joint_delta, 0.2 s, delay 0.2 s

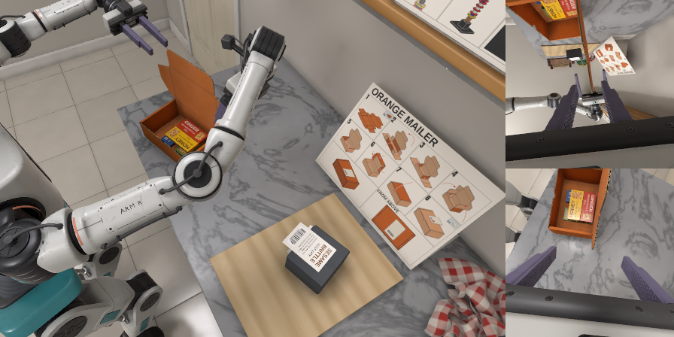R joints 94 26 -66 47 -84 104 -65, 602 -191 1034, -2 37 -93, 100 1 -2, 127. L joints 85 37 -78 45 -25 84 96, 608 147 1070, 0 -96 -26, 100 0 -1, 45. Torso joints 316. Base. Camera 148 -666 1694, 42 39 -82, 67 -74 0

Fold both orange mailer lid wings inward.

R508486492478486497493500 L498499502499503500500500 B500500500
